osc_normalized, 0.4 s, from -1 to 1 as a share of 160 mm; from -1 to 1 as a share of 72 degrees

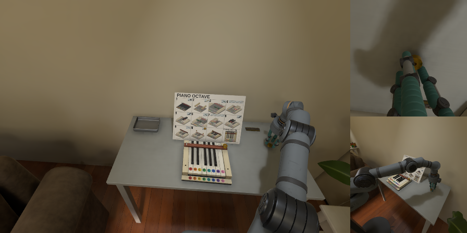R 687 -357 33, 13 -10 -99, -76 62 -16, 32. Base. Camera 24 175 800, 74 6 -67, 8 -100 0

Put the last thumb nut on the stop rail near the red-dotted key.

[-0.021, 0.157, 0.414, 0.000, 0.000, 0.000, 0.65, 0.000, 0.000, 0.000]
